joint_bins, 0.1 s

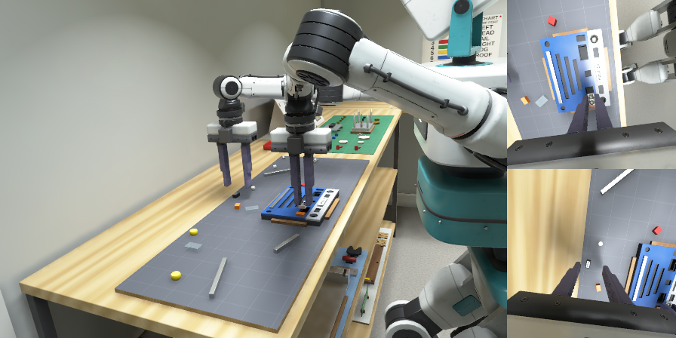R joints 93 4 -82 45 87 -98 -39, 596 -66 54, -1 1 -100, -98 17 1, 54. L joints 120 19 -112 105 -64 73 -23, 396 50 58, 0 1 -100, -99 17 0, 15. Torso joints 227. Base. Camera 258 874 408, 28 -91 -31, -96 -27 -8

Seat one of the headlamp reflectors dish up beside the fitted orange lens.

128 127 128 125 127 128 126 107 128 128 128 128 128 127 130 0 128 128 128 128
